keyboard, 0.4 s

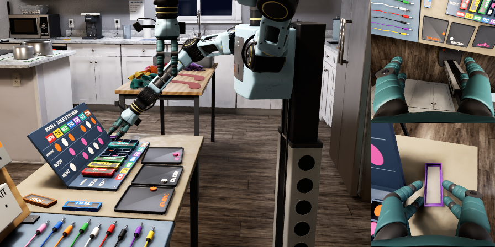R -312 546 1838, -67 74 -4, -6 0 100, 35, tips 19 -27 130, 19 24 131, -19 28 131, -19 -26 130. L -50 172 1210, 0 100 0, -3 0 100, 112, tips 19 66 131, 19 -66 131, -19 -66 131, -19 66 131. Base. Camera 572, 0 26 96, 100 1 0

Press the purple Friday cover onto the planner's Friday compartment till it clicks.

R> x14 thumb 0 2 -1 index 0 -2 -1 middle 0 -1 -1 ring 0 2 -1
